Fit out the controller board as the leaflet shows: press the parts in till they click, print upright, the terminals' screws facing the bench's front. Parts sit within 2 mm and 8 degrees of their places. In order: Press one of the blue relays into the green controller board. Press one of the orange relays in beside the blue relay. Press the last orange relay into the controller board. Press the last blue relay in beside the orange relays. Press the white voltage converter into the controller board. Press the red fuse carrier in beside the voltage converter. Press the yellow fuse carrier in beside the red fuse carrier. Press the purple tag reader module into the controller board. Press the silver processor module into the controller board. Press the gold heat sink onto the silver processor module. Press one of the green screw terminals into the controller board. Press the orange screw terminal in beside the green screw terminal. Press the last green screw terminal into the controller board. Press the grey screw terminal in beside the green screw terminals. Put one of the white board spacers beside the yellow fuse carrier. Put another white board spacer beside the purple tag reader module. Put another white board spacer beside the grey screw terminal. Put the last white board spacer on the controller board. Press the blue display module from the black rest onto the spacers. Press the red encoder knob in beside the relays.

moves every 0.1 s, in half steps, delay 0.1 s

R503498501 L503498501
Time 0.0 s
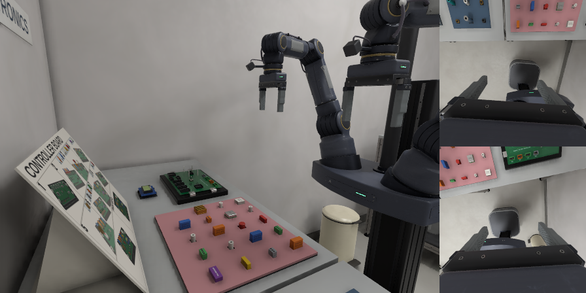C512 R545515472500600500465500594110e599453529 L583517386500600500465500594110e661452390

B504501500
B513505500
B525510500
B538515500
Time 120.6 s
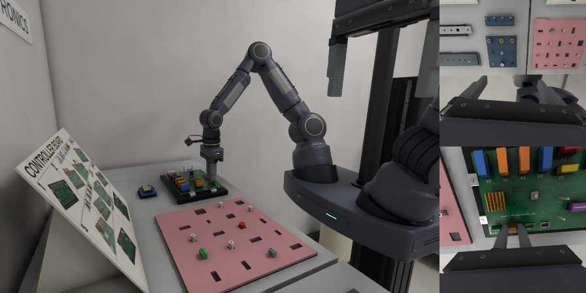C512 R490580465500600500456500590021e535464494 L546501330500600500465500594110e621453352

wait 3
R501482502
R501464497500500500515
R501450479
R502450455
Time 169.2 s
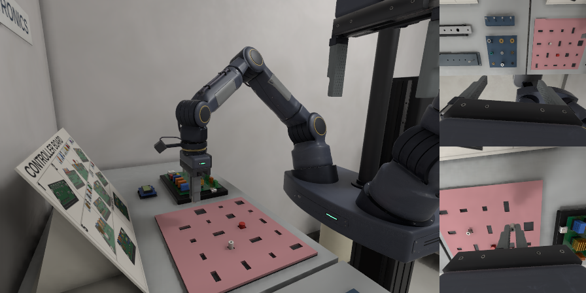C512 R480570404500600500456500590011e521475461 L547501330500600500465500594110e621453352

R495488618
R493492620
R493496620
R495498618
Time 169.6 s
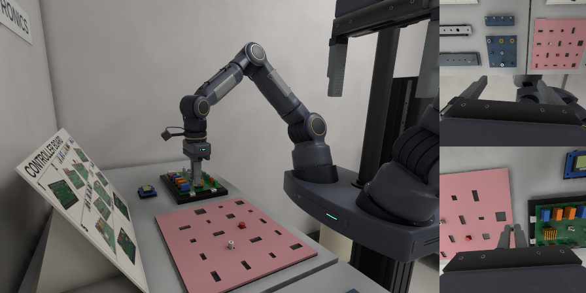C512 R479568428500600500456500590011e526468476 L547501330500600500465500594110e621453352

R494498616
R495500618
R493502618
R494502616
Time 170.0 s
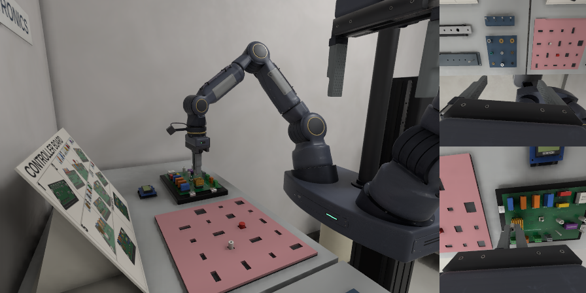C512 R478568452500600500456500590011e532465489 L547501330500600500465500594110e621453352

R495504618
R496506615
R495506594
R495508573
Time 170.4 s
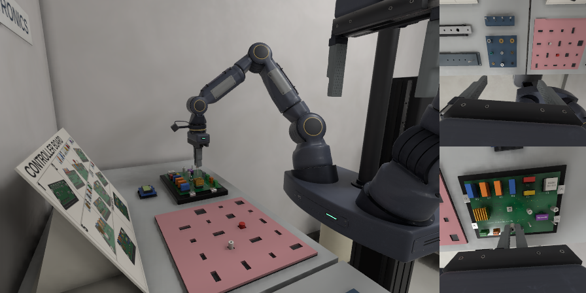C512 R476569476501600500456501590011e536465498 L547501330500600500465500594110e621453352

R498514539
R501518515
R503512501
hold
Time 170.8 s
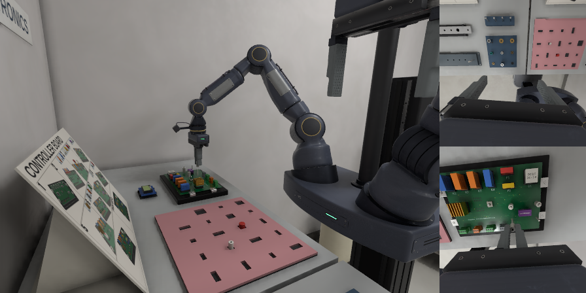C512 R476572486501600500456500590011e536466501 L546501330500600500465500594110e621453352

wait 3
R502498499
R501498497
hold
hold
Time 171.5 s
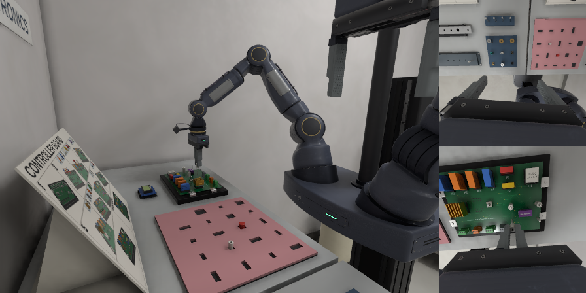C512 R476572486500600500456500590011e536466500 L546501330500600500465500594110e621453352

hold
R503502501
R502506499
R502508499
R502510499
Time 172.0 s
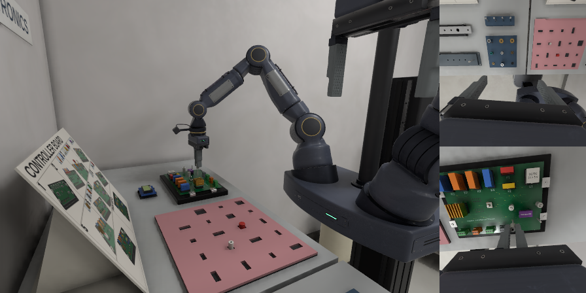C512 R476573486500600500456500590011e536466500 L546501330500600500465500594110e621453352

R503510501
R503508501
R502508499
R502508499e496506508
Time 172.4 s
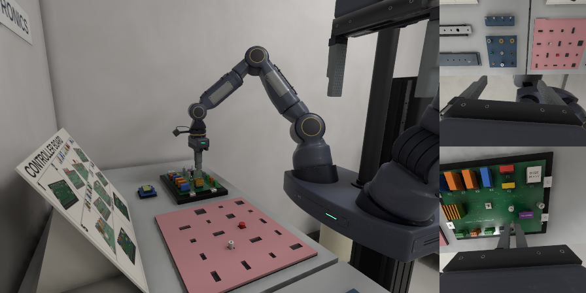C512 R476575486500600500456500590011e534467500 L546501330500600500465500594110e621453352

R502510499
R502510499
R502508499
R502508499
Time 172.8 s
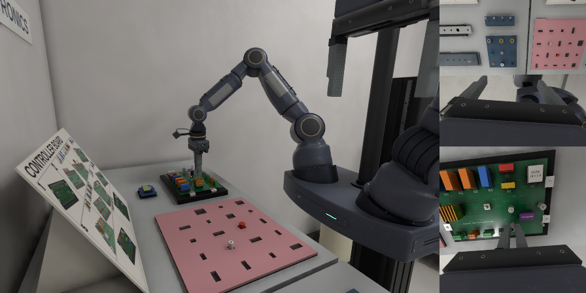C512 R475578486500600500456500590011e533468501 L546501330500600500465500594110e621453352

R502510499
R502510499
R502508499
R502508499
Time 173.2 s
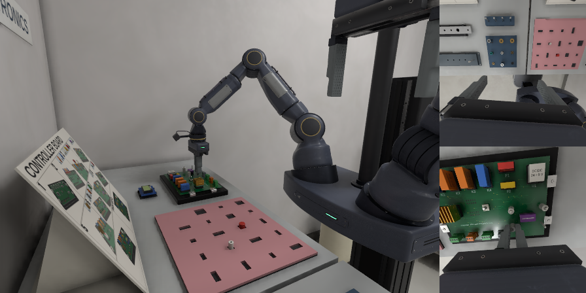C512 R475580486500600500456500590011e532469501 L546501330500600500465500594110e621453352

R502506499
hold
R502500499
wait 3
R502500499500500500515
R502500499500500500507
hold
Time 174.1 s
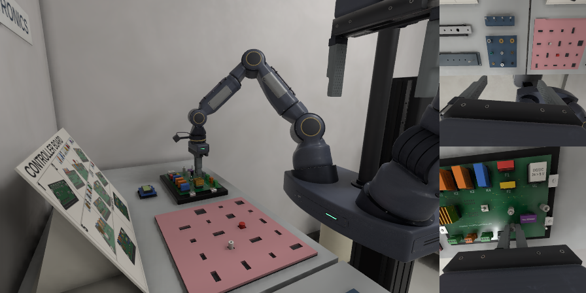C512 R475581486500600500456500590011e531470501 L546501330500600500465500594110e621453352

hold
R503498501
hold
hold
hold
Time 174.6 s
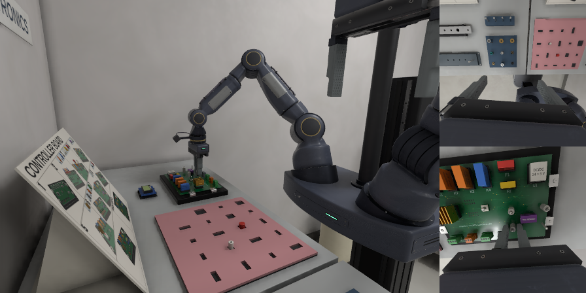C512 R476581486500600500456500590018e531470501 L546501330500600500465500594110e621453352

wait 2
R502480499
R503460497501500502510
R508446479
R514448453
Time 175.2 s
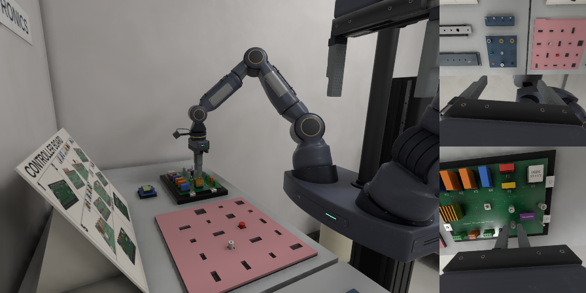C512 R476578485500600500456500590018e533468501 L546501330500600500465500594110e621453352

R521464424
R529484402
R531496391
R531498389
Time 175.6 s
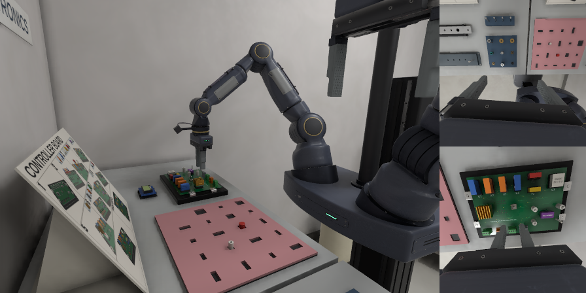C512 R479570471500600501456499590028e537464496 L547501330500600500465500594110e621453352

R531498391
R533498390
R533498388
R531500391
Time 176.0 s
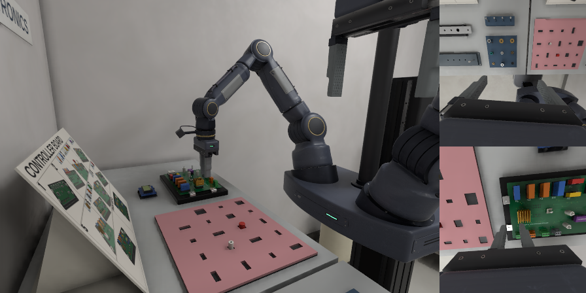C512 R486570445500600501456499590028e534464487 L546501330500600500465500594110e621453352

R529500391
R529498391
R533498388
R531498391e482518439
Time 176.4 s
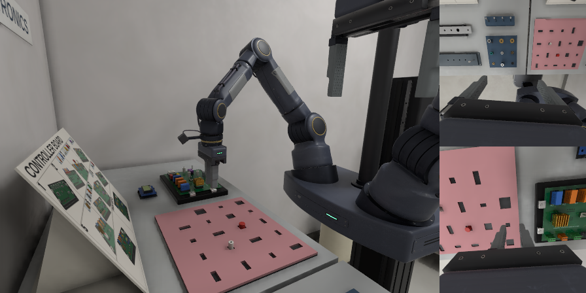C512 R492570422500600501456499590028e530465475 L546501330500600500465500594110e621453352

R531500391e483520436
R531500391
R530500393
R531500391
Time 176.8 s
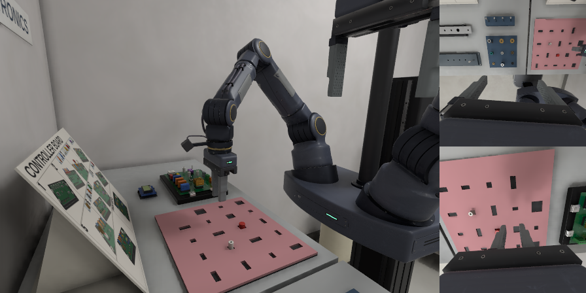C512 R497570402500600501456499590028e527469461 L546501330500600500465500594110e621453352

R530510393
R529520402
R523534423
R515540451
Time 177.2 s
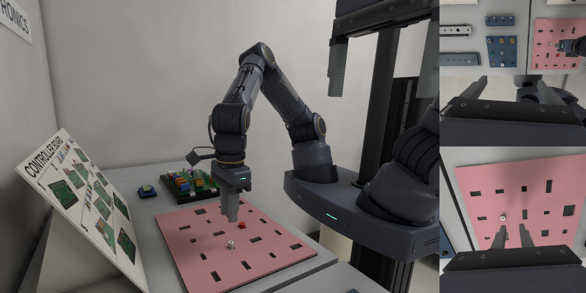C512 R503572380500600501456499590028e527475444 L547501330500600500465500594110e621453352

R506536479
R503522497
R501510502
hold
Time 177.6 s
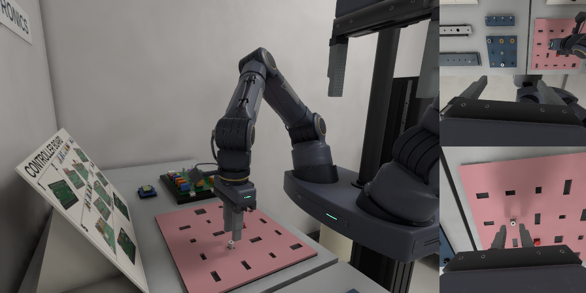C512 R505579373500600501456499590028e526480437 L547501330500600500465500594110e621453352

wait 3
R501498504
R499498504
R499498504
hold
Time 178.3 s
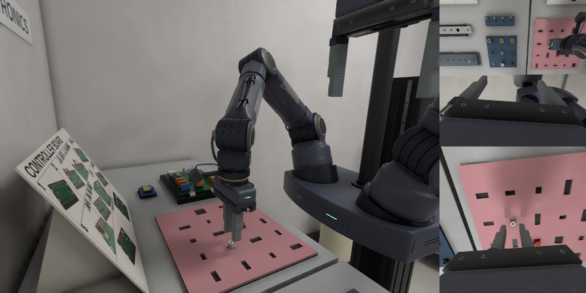C512 R505580373500600501456499590028e526481437 L547501330500600500465500594110e621453352

hold
R503512503
R503524503
R501530504
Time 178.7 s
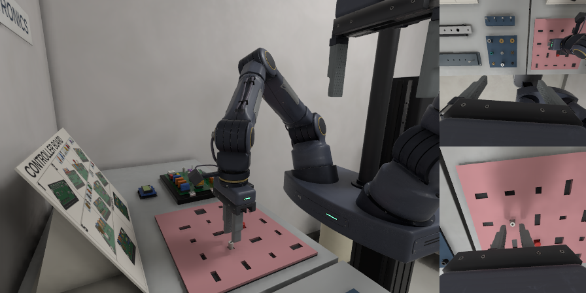C512 R505582373500600501456499590028e526481437 L547501330500600500465500594110e621453352

R501526502
R501518502
R501510502498500501500
R501504502
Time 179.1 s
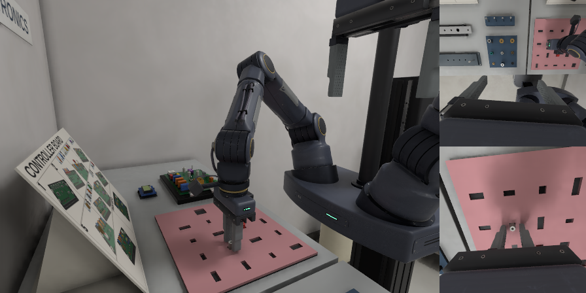C512 R505586373500600501456499590028e525483435 L547501330500600500465500594110e621453352

hold
hold
R501498502500500500472
hold
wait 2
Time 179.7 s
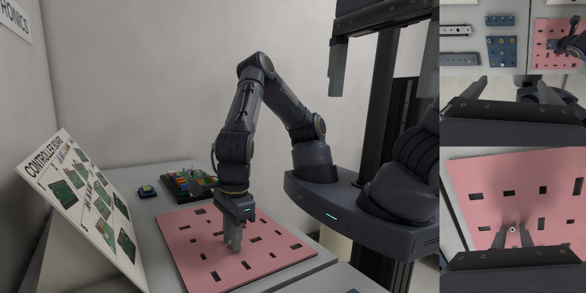C512 R505587373500600500456500590028e525483435 L547501330500600500465500594110e621453352

hold
hold
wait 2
R501482502
R499466504
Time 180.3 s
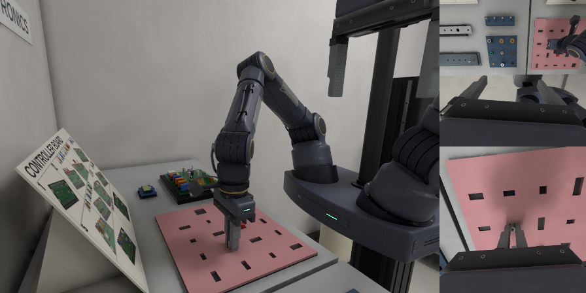C512 R505587373500600500456500590011e525483435 L547501330500600500465500594110e621453352

R497454516
R494454532
R485454558
R480458578
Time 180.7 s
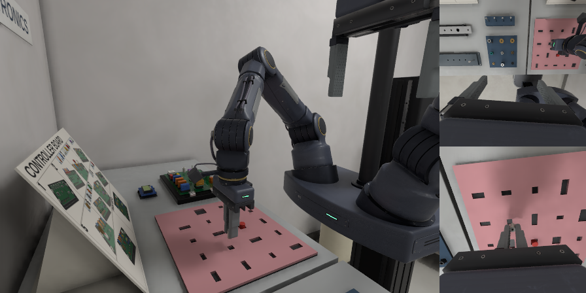C512 R504579376499600500456500590011e526479439 L547501330500600500465500594110e621453352

R474466593
R472472600e497472581
R471478604
R471480609
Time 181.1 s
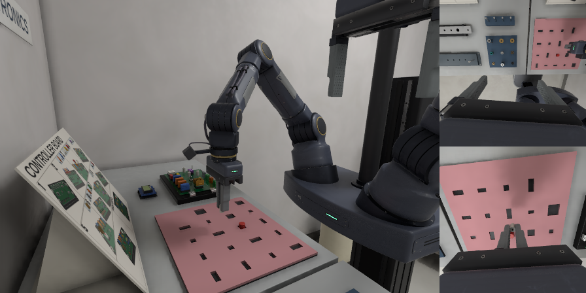C512 R500573391499600500456500590011e526471455 L547501330500600500465500594110e621453352

R471484609
R471488609
R470490607
R470492607
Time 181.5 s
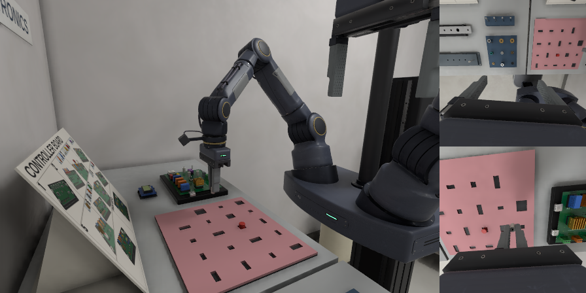C512 R493569416500600500456500590011e529466471 L547501330500600500465500594110e621453352

R469494605
R470498607
R470498607
R472500606
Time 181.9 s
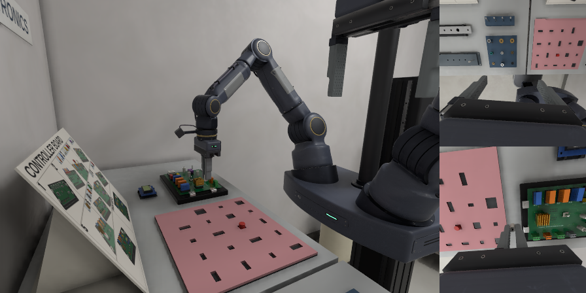C512 R487568435500600500456500590011e532464483 L547501330500600500465500594110e621453352

R470500607
R470500607
R469500609
R471500609
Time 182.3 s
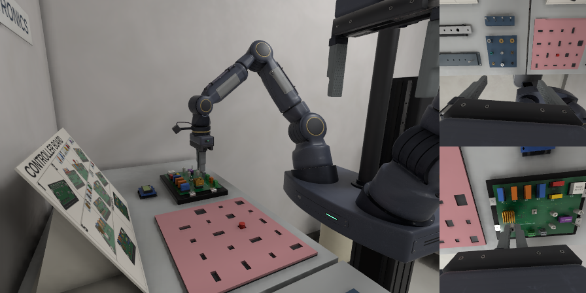C512 R480568459500600500456500590011e535464492 L547501330500600500465500594110e621453352

R471502604
R470502607
R471504604e495516535
R473504597
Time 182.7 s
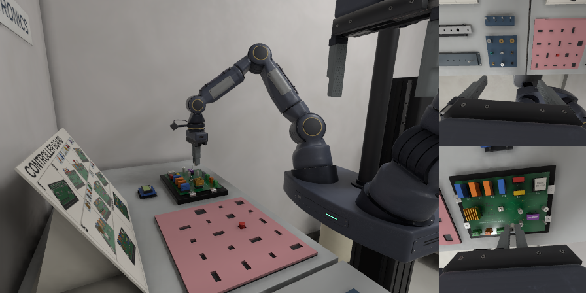C512 R474568482500600500456500590011e536465499 L546501330500600500465500594110e621453352

R476506586
R483508564
R491514537
R498516513
